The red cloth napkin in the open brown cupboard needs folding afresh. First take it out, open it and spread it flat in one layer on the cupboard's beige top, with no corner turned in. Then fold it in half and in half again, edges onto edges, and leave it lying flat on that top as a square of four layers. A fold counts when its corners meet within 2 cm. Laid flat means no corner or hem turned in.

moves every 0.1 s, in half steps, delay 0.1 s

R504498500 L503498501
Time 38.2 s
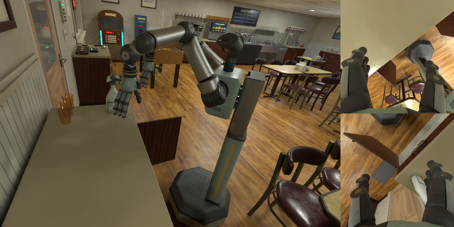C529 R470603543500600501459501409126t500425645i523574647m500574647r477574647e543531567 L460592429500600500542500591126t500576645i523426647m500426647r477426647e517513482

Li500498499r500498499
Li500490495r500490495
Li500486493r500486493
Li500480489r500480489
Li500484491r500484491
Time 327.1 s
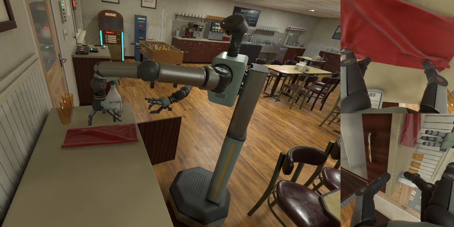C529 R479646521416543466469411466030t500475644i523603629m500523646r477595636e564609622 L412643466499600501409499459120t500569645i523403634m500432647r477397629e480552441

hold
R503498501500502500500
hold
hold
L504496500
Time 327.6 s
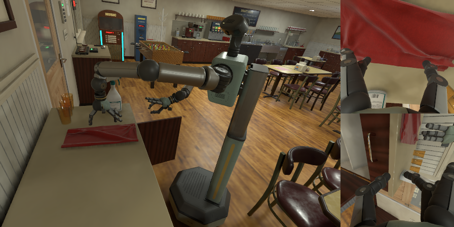C529 R479646522415542468467411469030t500475644i523603629m500523646r477595636e565610622 L413643466500600500407500462120t500569645i523403634m500432647r477397629e480552441

hold
hold
hold
L502498499
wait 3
L505498502498492501500t500496500m500504500
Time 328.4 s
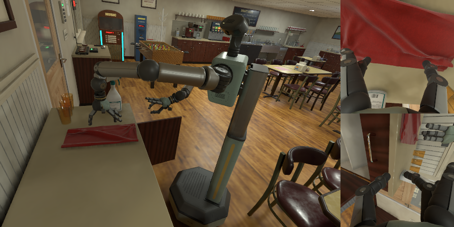C529 R479646522415542468467411469030t500475644i523603629m500523646r477595636e565610622 L412643466500600500407500462120t500569645i523403634m500432647r477397629e480552442

L504500500498482501500t500492500m500507500
L504502498500476500500t500489500m500510500
L504504498500472500500t500490500m500511500
L504504500500470500500m500511500e498500510
L504504498500470500500t500495500m500510500
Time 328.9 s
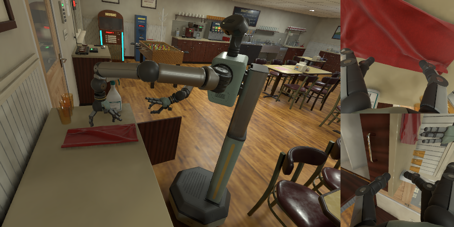C529 R479646522415542468467411469030t500475644i523603629m500523646r477595636e565610622 L412643466500600500415500447101t500560645i523403634m500441647r477397629e480553442

L502502499500470500500t500495499m500505500
L504504500500468500500t500494499m500504500
L504504500500468500500t500501500m500505500
L504502498500470500500t500492501i500497497m500522499r500503502
L504502498500470500500t500501500i500495495m500501500r500501500
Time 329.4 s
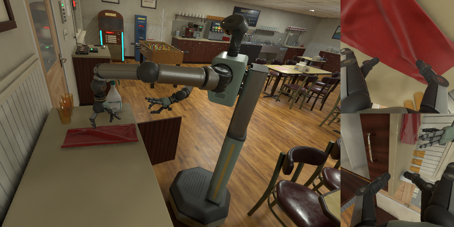C529 R479646522415542468467411469030t500475644i523603629m500523646r477595636e565610622 L412645466500600500434500425085t500553645i523403634m500451647r477397629e480554442

L504504498500470500500t500497500e498502510
L504504498500470500500t500497499m500491500
L504502500500470500500t500498500m500495500r500499500
L504504498500470500500
L504504498500470500500m500498500
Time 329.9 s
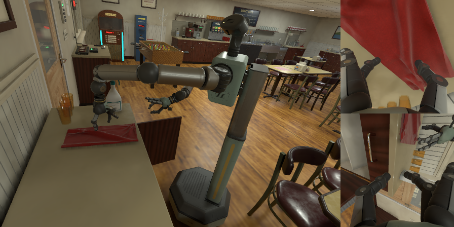C529 R479646522415542468467411469030t500475644i523603629m500523646r477595636e565610622 L412647465500600500458500409079t500550645i523402633m500454647r477398629e480555442

L504502498500470500500
L504504500500470500500
L504504500500472500500
L504508500498474501500r500500499
L503516501498484501500t500500499
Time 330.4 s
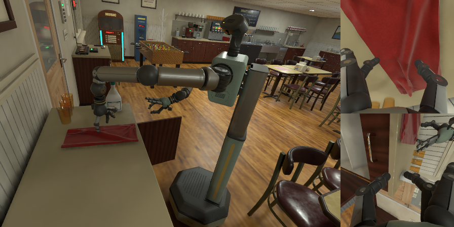C529 R479646522415542468467411469030t500475644i523603629m500523646r477595636e565610622 L412649465500600501484501401081t500550646i523402633m500452647r477398630e480558441

L503526501500494500500r500499499
L504530500r500496496
L504528500r500496496e497512512
L504516500
L503500501501500502500r500498498
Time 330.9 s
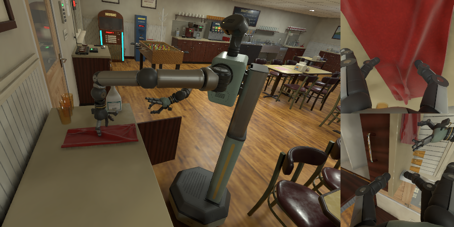C529 R479646522415542468467411469030t500475644i523603629m500523646r477595636e565610622 L412656464501600500492500400081t500550645i523402633m500452647r477400631e480561443

hold
L504498500
hold
hold
hold
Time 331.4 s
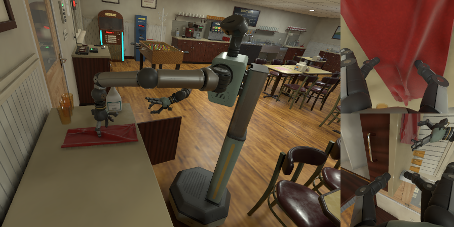C529 R479646522415542468467411469030t500475644i523603629m500523646r477595636e565610622 L412656464500600501492501400081t500550645i523402633m500452647r477401632e480561442

L505500502
L505502502
L504502500
L504502500
L504502500
hold
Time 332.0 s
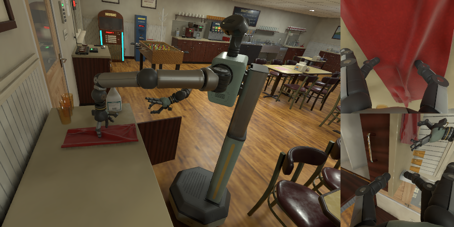C529 R479646522415542468467411469030t500475644i523603629m500523646r477595636e565610622 L412657465500600501492501400081t500550645i523402633m500452647r477401632e480562442

L503500501
hold
hold
Lt500500501
L504500500
L504502500t500499501
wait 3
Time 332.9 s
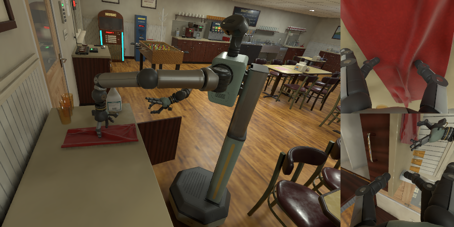C529 R479646522415542468467411469030t500475644i523603629m500523646r477595636e565610622 L412658464500600500492500400081t500550645i523402633m500452647r477401632e480562443

Lt500504500m500496500
L503502497t500508500m500491500
L504500494t500514499m500486499
L504502494t500518499m500482499
L504500494t500518498m500484499
L504500494t500515498
L503500492t500510497m500501500
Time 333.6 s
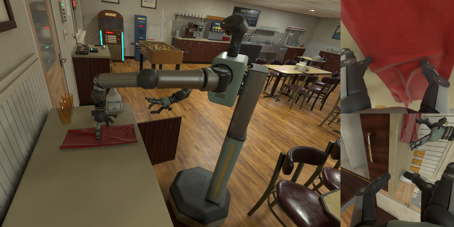C529 R479646522415542468467411469030t500475644i523603629m500523646r477595636e565610622 L412658463500600500492500400118t500567645i523402633m500432646r477401632e480562442

L503500492t500505498m500506501
L504500494t500495500m500503501
L504498494t500486503i500496497m500508503r500498498
L503500497t500479504i500499499m500516504r500501501
Lt500474503i500502502m500529503r500503503
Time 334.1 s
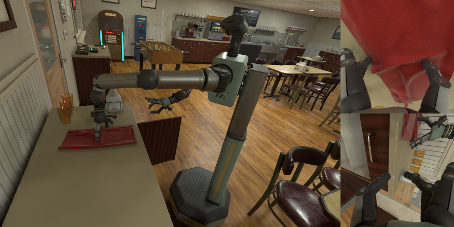C529 R479646522415542468467411469030t500475644i523603629m500523646r477595636e565610622 L412658461500600501492501400115t500567644i523401632m500435647r477401632e480562441

Lt500468501i500506505m500540500r500505504
L504506500t500475500i500506505m500532499r500506504
Lt500485500i500506505m500517499r500506504
Lt500484497i500506504m500509496r500506504
Lm500501497r500507504
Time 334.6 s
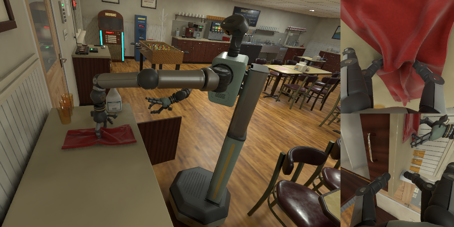C529 R479646522415542468467411469030t500475644i523603629m500523646r477595636e565610622 L412657461499600500492500400053t500541646i523407638m500470648r477409638e480562441

Li500503502r500507504
L503496501500500500500t500486498i500504503m500504498r500506504
L503488503t500491500m500502500r500506503
L504482505502500499500i500501500m500501500r500502501
L505474502t500497501i500495496r500498498
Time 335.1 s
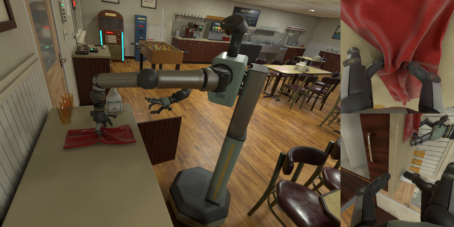C529 R479646522415542468467411469030t500475644i523603629m500523646r477595636e565610622 L412657461500600500492500400034t500525643i523413641m500474645r477418643e480561441

L505468502t500498501i500492495m500499501r500494496
L507462501i500490493m500499501r500492495
L508458503i500490493r500491495
L511446504t500499500i500493495r500492495e503462497
L513436505t500505500i500494495m500501500r500488491e506452493
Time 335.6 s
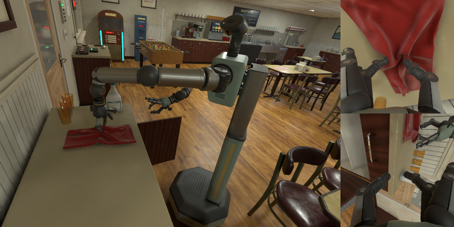C529 R479646522415542468467411469030t500475644i523603629m500523646r477595636e565610622 L412648462500600500492500400033t500523644i523405635m500473646r477409638e481557439

L514440502t500508500i500495496m500498500r500490492e505456498
L512456501t500511500i500495495m500494500
Lt500512500m500491500
Lt500513500m500489500
L503500501t500513500i500496496m500488500
